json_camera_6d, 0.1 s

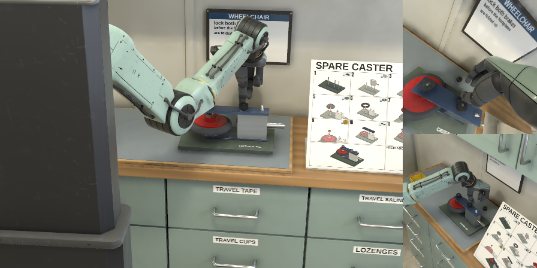R 126 -109 1946, 0 90 43, 13 -43 89, 28, tips 25 36 148, 31 82 150, 8 83 150, -14 48 80. Base. Camera 1788, 0 -90 -43
{"arm": {"position": [0.126, -0.109, 1.946], "rotation": [-0.992, -0.056, 0.117, 0.129, -0.430, 0.894], "gripper": 0.028, "thumb": [0.025, 0.036, 0.148], "index": [0.031, 0.082, 0.150], "middle": [0.008, 0.083, 0.150], "ring": [-0.014, 0.048, 0.080]}, "base": [0.000, 0.000, 0.000]}

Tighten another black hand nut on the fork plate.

{"arm": {"position": [0.142, -0.102, 1.933], "rotation": [-0.992, -0.054, 0.118, 0.130, -0.433, 0.892], "gripper": 0.035, "thumb": [0.017, 0.029, 0.149], "index": [0.031, 0.082, 0.150], "middle": [0.008, 0.084, 0.150], "ring": [-0.013, 0.048, 0.080]}, "base": [0.000, 0.000, 0.000]}
